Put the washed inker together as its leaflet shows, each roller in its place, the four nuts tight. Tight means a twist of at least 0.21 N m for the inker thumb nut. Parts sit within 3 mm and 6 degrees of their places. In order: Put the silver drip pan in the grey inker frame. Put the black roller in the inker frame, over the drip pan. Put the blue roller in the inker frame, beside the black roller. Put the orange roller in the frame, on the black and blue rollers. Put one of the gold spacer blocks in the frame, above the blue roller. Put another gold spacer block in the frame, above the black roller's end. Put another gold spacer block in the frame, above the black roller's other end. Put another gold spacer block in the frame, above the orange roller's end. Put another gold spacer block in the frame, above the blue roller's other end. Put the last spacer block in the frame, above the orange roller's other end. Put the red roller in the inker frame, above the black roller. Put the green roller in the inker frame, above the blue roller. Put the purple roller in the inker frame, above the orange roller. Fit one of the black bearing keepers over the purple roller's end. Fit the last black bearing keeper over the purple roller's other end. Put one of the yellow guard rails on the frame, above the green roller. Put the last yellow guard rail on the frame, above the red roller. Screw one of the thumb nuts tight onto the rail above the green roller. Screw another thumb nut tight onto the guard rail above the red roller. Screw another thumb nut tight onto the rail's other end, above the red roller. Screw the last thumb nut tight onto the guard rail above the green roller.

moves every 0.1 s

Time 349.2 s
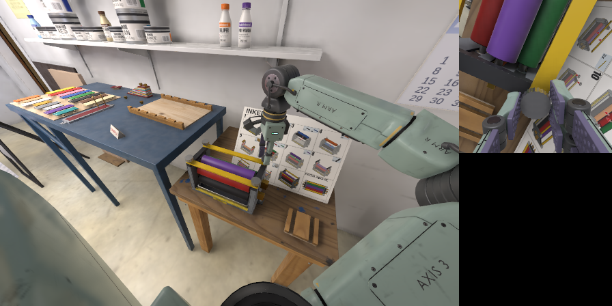C539 R532586351500600499511501599028e584541280 E532539

R501500501501558500500e500499499
R501500501501559499500e500498499
R501500501500559499500e501501500
R501500500500558499500e500500500
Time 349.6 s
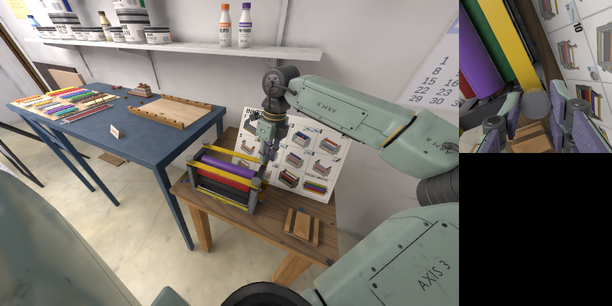C539 R532586351500600499582501557028e584541280 E532539

R501500500501559499500e500499499
R501500500501560499500e500501500
R501500500500558499500e499498499
R501500500500558500500e500500500
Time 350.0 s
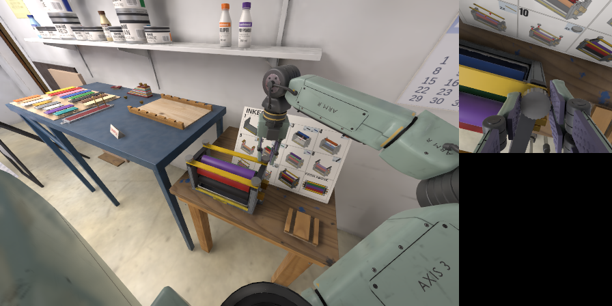C539 R532586351500600500597500474028e584540279 E532539

R500500500500559500500e500499500
R500500500500559499500e500500501
R500500500500559499500e500501501
R500500500500558500500e499498499
